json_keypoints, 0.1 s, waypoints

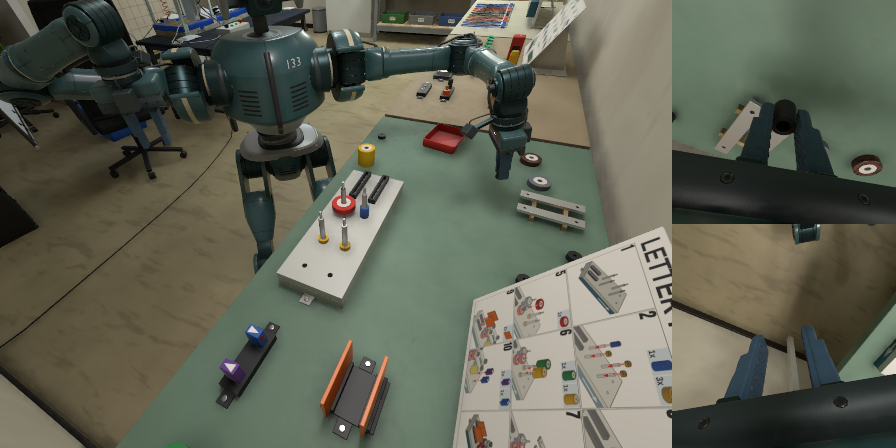R 288 -264 242, 0 1 -100, 1 100 1, 33. L 437 499 104, 8 20 -98, -94 35 -1, 21. Base. Camera 942 -17 542, -70 14 -70, 23 97 -5
{"right": {"points": [288.9, -265.8, 361.9, 288.2, -291.1, 241.6, 288.5, -237.9, 242.2]}, "left": {"points": [426.4, 475.0, 220.6, 417.6, 506.5, 103.4, 455.7, 492.1, 103.7]}, "base": [0.0, 0.0, 0.000]}

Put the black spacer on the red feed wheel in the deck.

{"right": {"points": [288.9, -265.9, 361.8, 288.2, -291.2, 241.6, 288.6, -237.9, 242.1]}, "left": {"points": [420.2, 395.9, 234.0, 420.9, 422.9, 116.7, 439.7, 415.0, 116.7]}, "base": [0.0, -0.2, 0.000]}
